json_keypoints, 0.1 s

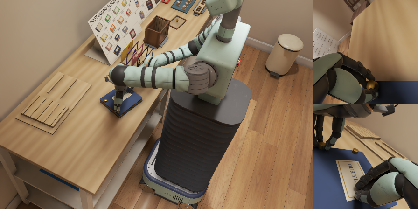R 402 60 38, -5 40 -91, 88 45 15, 2, tips 13 32 104, 20 46 106, 6 48 106. L 393 203 40, 0 0 -100, 42 -91 0, 10, tips 13 -27 104, 21 -51 106, 5 -48 105. Base. Camera -69 1115 1322, 17 -62 -76, -91 -40 11
{"right": {"points": [408.1, 11.4, 147.8, 392.1, 54.8, 36.5, 411.6, 64.7, 39.8], "thumb": [13.1, 32.4, 104.4], "index": [20.2, 46.3, 105.7], "middle": [5.6, 47.9, 105.5]}, "left": {"points": [393.3, 202.9, 159.7, 399.4, 189.8, 39.7, 386.9, 216.7, 39.8], "thumb": [13.0, -27.2, 104.5], "index": [20.9, -50.8, 105.6], "middle": [5.2, -48.1, 105.1]}, "base": [0.0, 0.0, 0.000]}

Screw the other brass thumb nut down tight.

{"right": {"points": [409.5, 11.8, 137.7, 389.7, 53.2, 26.0, 413.8, 65.5, 29.6], "thumb": [12.5, 31.6, 104.9], "index": [20.3, 46.5, 105.7], "middle": [5.6, 57.9, 111.4]}, "left": {"points": [394.9, 202.2, 159.4, 404.0, 189.0, 39.5, 387.2, 215.1, 39.4], "thumb": [12.6, -26.4, 104.2], "index": [21.1, -51.3, 105.4], "middle": [5.1, -48.9, 105.0]}}
